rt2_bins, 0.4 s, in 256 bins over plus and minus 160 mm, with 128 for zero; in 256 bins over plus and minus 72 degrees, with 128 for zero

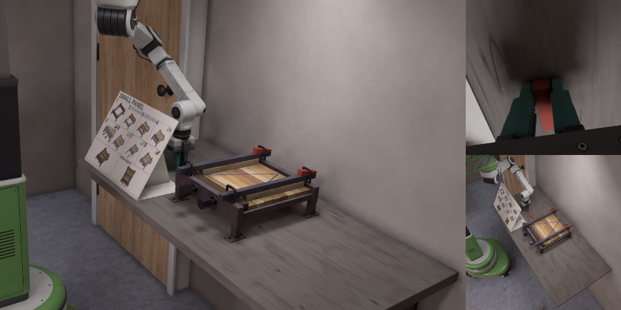R 601 -18 16, 0 0 -100, 100 0 0, 23. Base. Camera -550 -1696 842, 60 72 -35, 78 -62 8

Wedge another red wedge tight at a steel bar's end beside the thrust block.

0 128 128 130 128 128 128 255 128 128 128
